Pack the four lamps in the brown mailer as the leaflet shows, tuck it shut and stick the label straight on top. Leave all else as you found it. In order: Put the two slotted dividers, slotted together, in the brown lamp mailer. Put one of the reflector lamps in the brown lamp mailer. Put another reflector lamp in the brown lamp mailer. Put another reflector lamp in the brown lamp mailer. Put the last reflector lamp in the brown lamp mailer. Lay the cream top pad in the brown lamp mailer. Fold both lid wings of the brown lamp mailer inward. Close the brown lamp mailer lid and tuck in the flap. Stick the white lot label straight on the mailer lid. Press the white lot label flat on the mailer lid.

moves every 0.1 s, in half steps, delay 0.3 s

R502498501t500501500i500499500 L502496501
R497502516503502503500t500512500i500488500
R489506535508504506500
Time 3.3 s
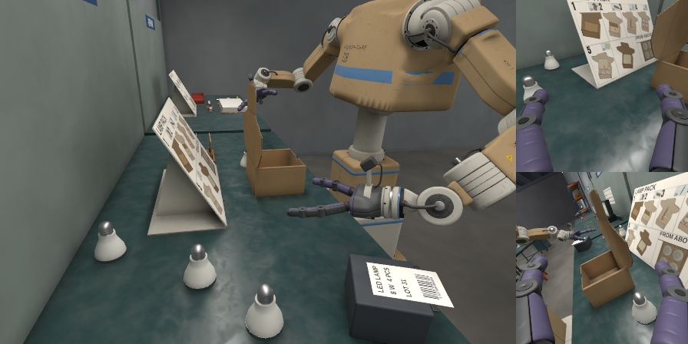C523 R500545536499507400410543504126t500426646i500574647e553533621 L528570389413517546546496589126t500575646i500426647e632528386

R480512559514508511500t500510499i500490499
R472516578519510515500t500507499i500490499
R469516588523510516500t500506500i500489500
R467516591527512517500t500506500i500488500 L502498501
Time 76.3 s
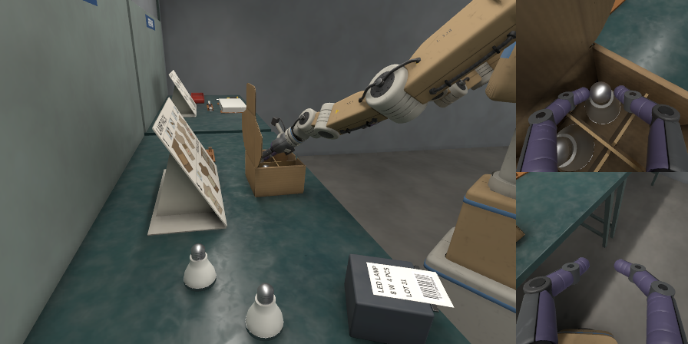C523 R602561514447564555572500570030t500476646i500523647e689513515 L505585484441564549564501577029t500523646i500477646e571519401

L519450477
L530434460498500499500
L538438435497500497500
L536452415497500495500e498518405
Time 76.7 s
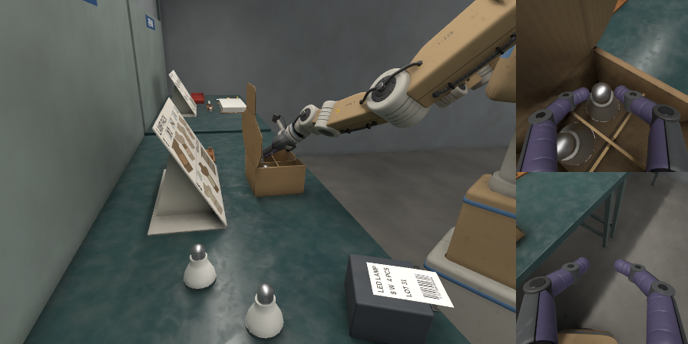C523 R602561515447564555572500570030t500476646i500523647e689513515 L506581482441565549564500577029t500523646i500477646e571520398

L529466402494502492500
L524478395492502491500
L521490393492502491500
L517496390492502491500e526508423
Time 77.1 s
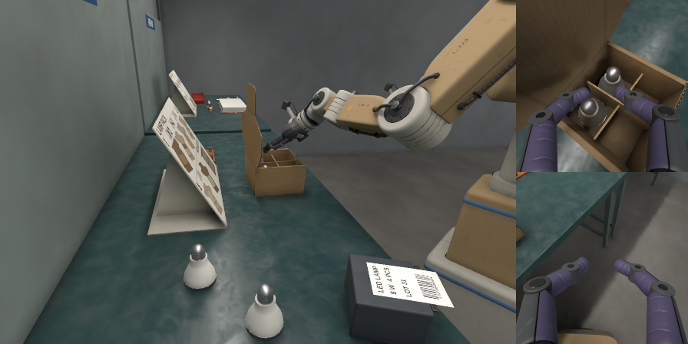C523 R602561514447564555572500570030t500476646i500523647e689513515 L513569467443567548564500577029t500523646i500477646e570526378

L516502389492504491500e527502429
L515506391492504491500e527500439
L512510391490502490500e523494444
L509514391490502490500e513486443
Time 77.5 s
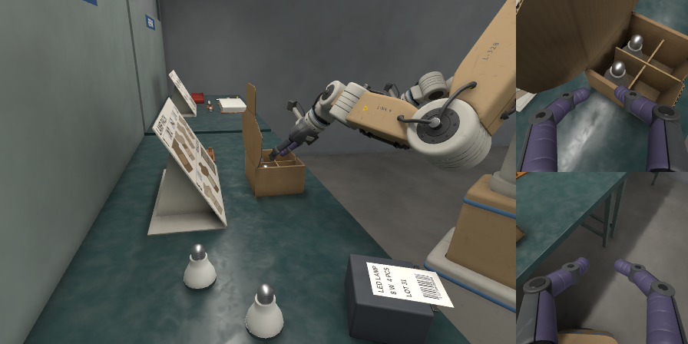C523 R602561514447564555572500570030t500476646i500523647e689514515 L517568445449573545566500575029t500523646i500477646e575528359

L507514390490502490500
L506514391492502488500
L506514389492504488500
L503514389492504491500
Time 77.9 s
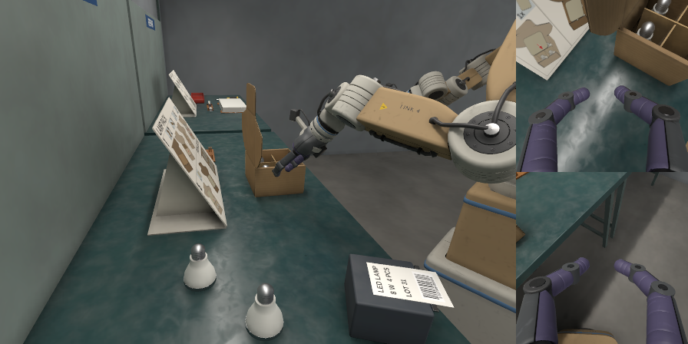C523 R602561514447564555572500570030t500476646i500523647e689514515 L519570422454579541568500574029t500523646i500477646e580526345

L502512390492502491500
L501508392492502491500
L500506389492502491500
L498504392491502492500
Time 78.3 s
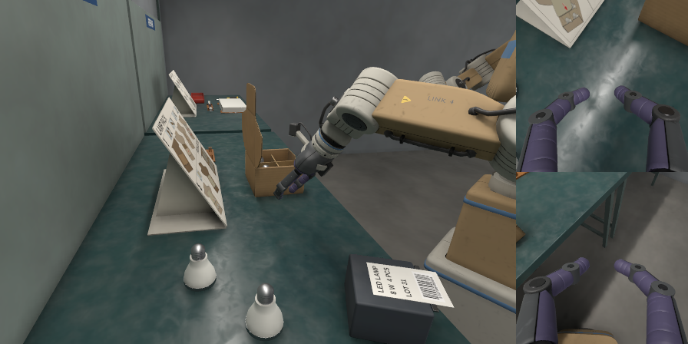C523 R602561514447564555572500570030t500476646i500523647e689514515 L519574398461584538569500572029t500523646i500477646e582520331

L496502391491504492500
L493498391492504494500
L493494391492502494500
L494490394492502494500
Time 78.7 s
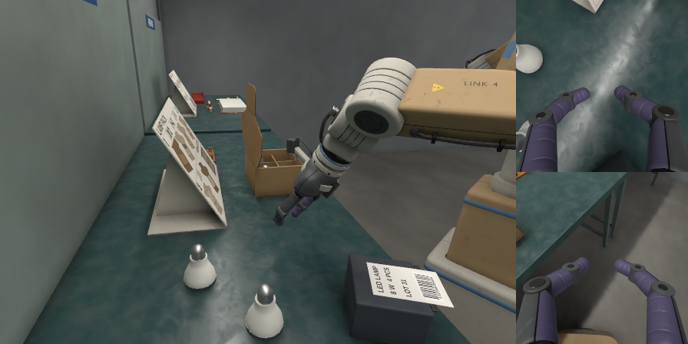C523 R602561514447564555572500570030t500476646i500523647e689514515 L518576375466588534571500571029t500523646i500477646e585512320

L491484394492502494500
L488478397494502495500
L488478413495502496500
L492480434497500497500
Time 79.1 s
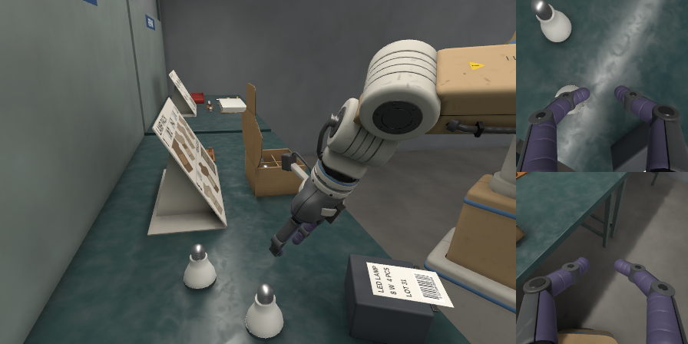C523 R602561514447564555572500570030t500476646i500523647e690514515 L516575351472591530573500569029t500523646i500477646e585504313

L496486463496500499500
L500492487
hold
hold
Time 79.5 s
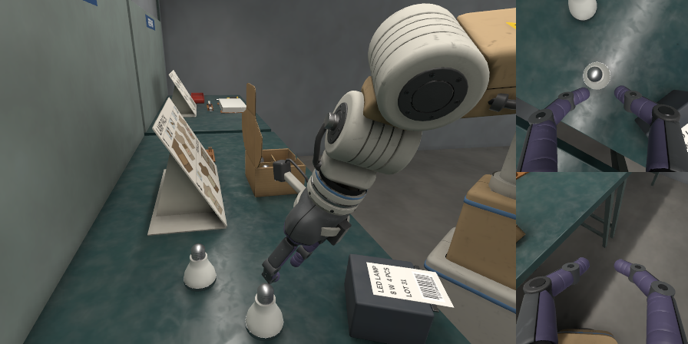C523 R602561514447564555572500570030t500476646i500523647e690514515 L513571335474592528573499568029t500523646i500477646e583496309

hold
hold
L504496501
L506496502
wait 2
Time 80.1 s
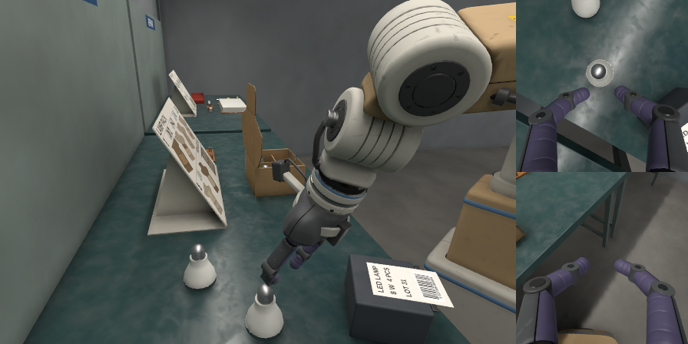C523 R602561514447564555572500570030t500476646i500523647e690514515 L513571334474593527573500568029t500523646i500477646e583495309

hold
L495512503t500507500i500493500
L484528507
L480536509
L481534510
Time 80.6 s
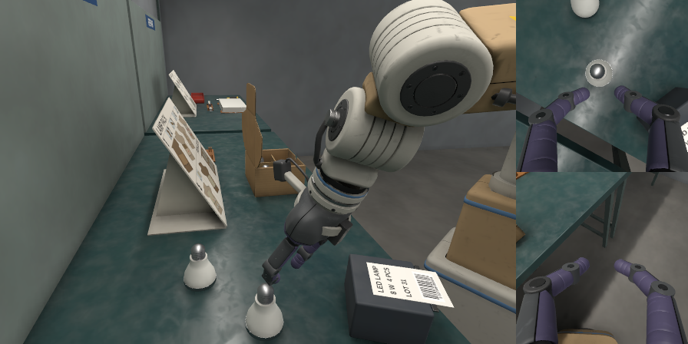C523 R602561514447564555572500570030t500476646i500523647e690514515 L513571334474593527573500568029t500523646i500477646e583495309

L487532510
L490530510
L494526508e481506513
L494522508
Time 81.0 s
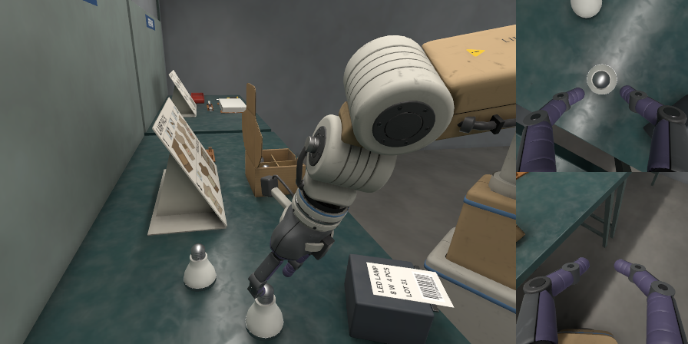C523 R602561514447564555572500570030t500476646i500523647e690514515 L509578336475593527573500568043t500530646i500471646e578498313

L496512505
L502502501
hold
hold
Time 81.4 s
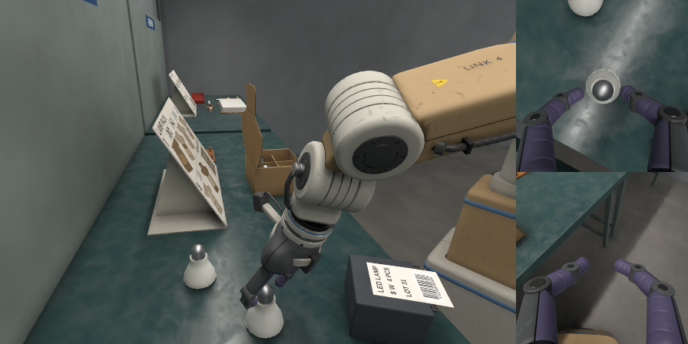C523 R602561514447564555572500570030t500476646i500523647e690514515 L507585338475593527573500568043t500530646i500470646e574499316

Lt500494500i500505500
hold
Lt500494500
Lt500494500i500505500
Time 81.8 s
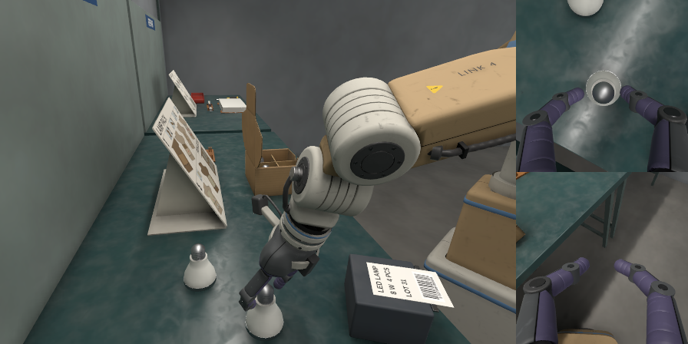C523 R602561514447564555572500570030t500476646i500523647e690514515 L506586338474593527573500568043t500530646i500470646e574500316

Lt500494500
Lt500494500i500505500
Lt500500499i500505500
Li500505500
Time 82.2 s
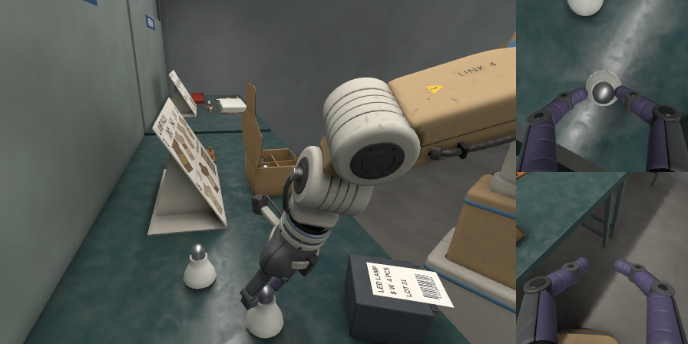C523 R602561514447564555572500570030t500476646i500523647e690514515 L506586338474593527573500568030t500523646i500476646e574500316

Lt500494498i500504498
Lt500487496i500511496
Lt500482494i500518492
Li500521491
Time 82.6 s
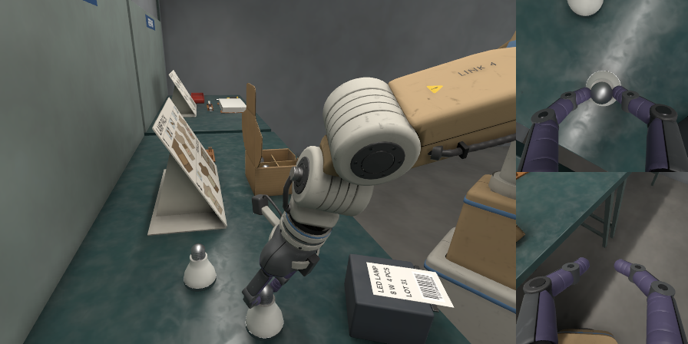C523 R602561514447564555572500570030t500476646i500523647e690514515 L506586338474593527573500568024t500521646i500480647e574500316

Li500522491
hold
hold
L504470501
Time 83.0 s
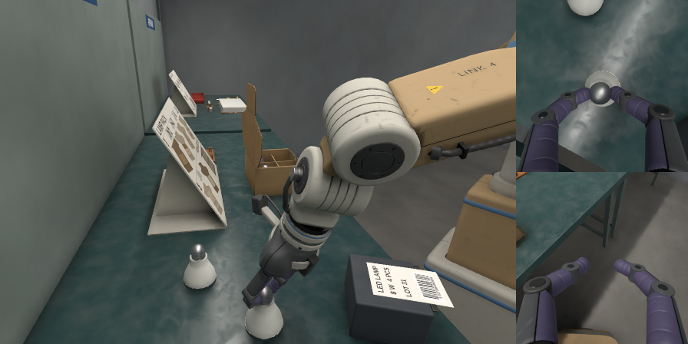C523 R602561514447564555572500570030t500476646i500523647e690514515 L506586338474593527573500568020t500516645i500480646e574500316

L502446504502500501500
L500454516508498506500
L498476534514496514500
L498490563520494519500
L503494588521492522500
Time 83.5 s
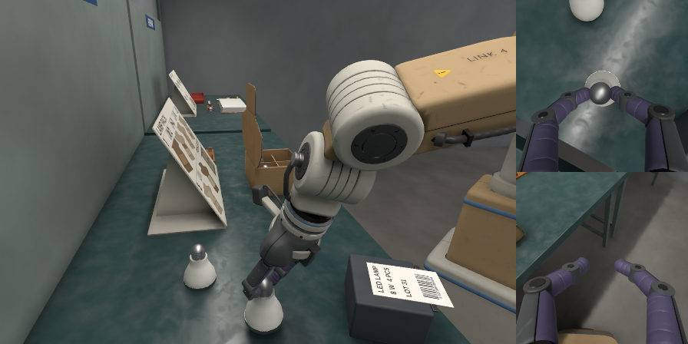C523 R602561514447564555572500570030t500476646i500523647e690514515 L506580339474593527573500568020t500516645i500480646e575498314

L513492601519492521500
L520486605516492515500
L524480607513494513500
L525476603510494510500
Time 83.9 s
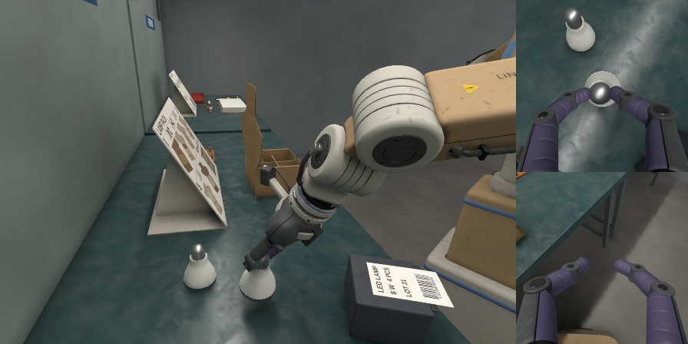C523 R602561514447564555572500570030t500476646i500523647e690514515 L505578351462585537570500571020t500516645i500480646e584505315

L526474604508494509500
L529472607506492508500e514534537
L529470607505492504500
L530470605503494503500
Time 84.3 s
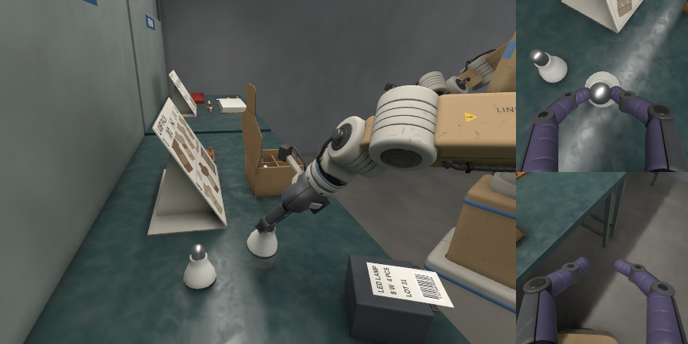C523 R602561514447564555572500570030t500476646i500523647e690514515 L510574374452577542566500575020t500516645i500480646e593516320

L529470604503494503500
L529470601502494501500
L529470601500494500500
L529470604498494499500
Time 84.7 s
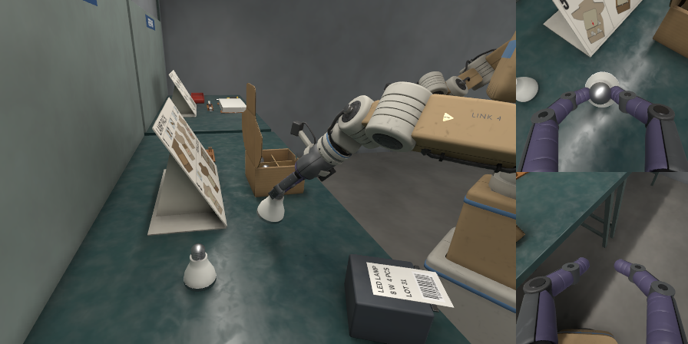C523 R602561514447564555572500570030t500476646i500523647e689514515 L515569396447574541562500579020t500516645i500480646e595523329

L528470605498494496500e469524588
L528470605497494495500
L525472606495494493500
L523476604493494489500
